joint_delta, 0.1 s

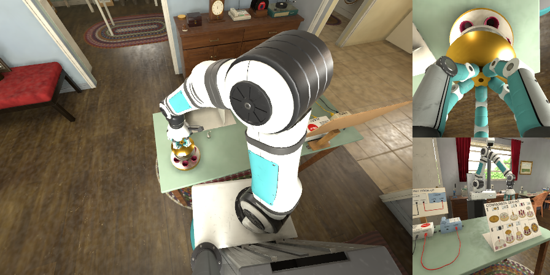R joints -37 14 124 0 42 -80, 402 256 180, 0 0 -100, -45 89 0, 20, tips 0 -18 145, 17 -6 145, 11 15 145, -10 14 145, -18 -6 145. Torso joints 685. Base. Camera 10 180 836, 52 -6 -85, -12 -99 0

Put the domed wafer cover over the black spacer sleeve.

R499520497499491501485t500512493i482505489m489486489r511485490l516507490 B500500500
